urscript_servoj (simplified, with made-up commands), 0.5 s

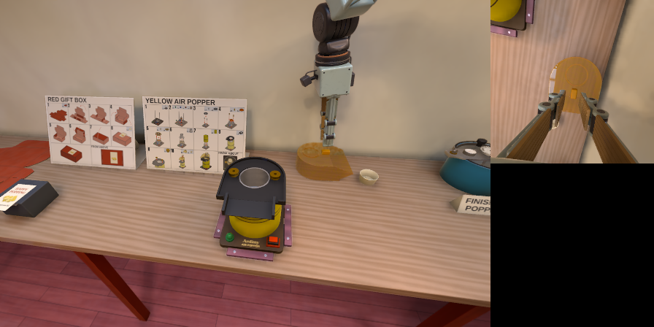R joints -15 45 84 -9 53 -73, 882 179 140, -1 -13 -99, 100 5 -2, 33. Torso joints 52. Base. Camera 202 349 545, 77 13 -62, 14 -99 -3
servoj([-0.2553, 0.7909, 1.4736, -0.1543, 0.9270, -1.2732])
rq_move(207)
set_torso([0.052])
set_base([0.000, 0.000, 0.0000])

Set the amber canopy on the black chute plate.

servoj([-0.2532, 0.7984, 1.4865, -0.1752, 0.8930, -1.2662])
